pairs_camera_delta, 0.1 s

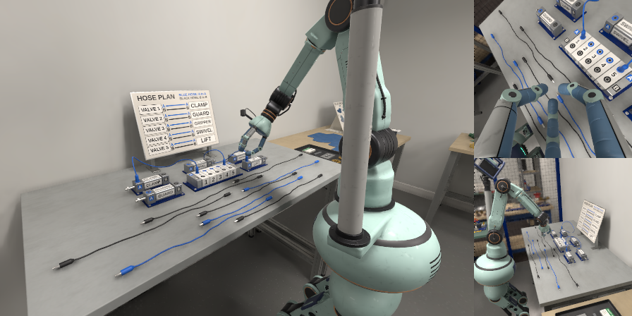R 28 -33 917, -59 81 2, 32 21 93, 21, tips 0 -18 147, 16 9 147, -16 9 147. Base. Camera 1321, 3 -93 -36

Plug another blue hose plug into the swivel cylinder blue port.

position x=+41 y=+25 z=+18 rotation rx=-11.5 ry=+6.8 rz=-0.4 grip=+1 thumb thumb_x=+0 thumb_y=-1 thumb_z=+0 index index_x=+0 index_y=+0 index_z=+0 middle middle_x=+0 middle_y=+0 middle_z=+0 | base forward=+0 left=+0 turn_left=+0.0
